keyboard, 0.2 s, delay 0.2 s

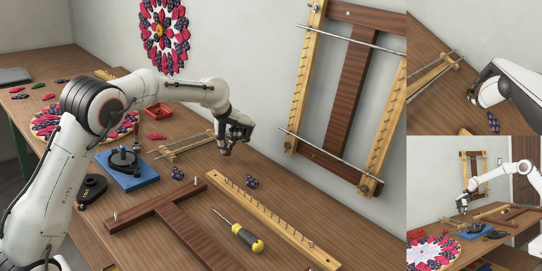R 119 672 1071, 0 100 1, 68 -1 73, 2, tips 21 50 176, 23 82 178, 9 64 89, -14 60 80, -31 60 72. Base. Camera 1524, 3 50 86, 100 -5 0

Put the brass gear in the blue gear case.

> a26 r3 s8 e1 x2
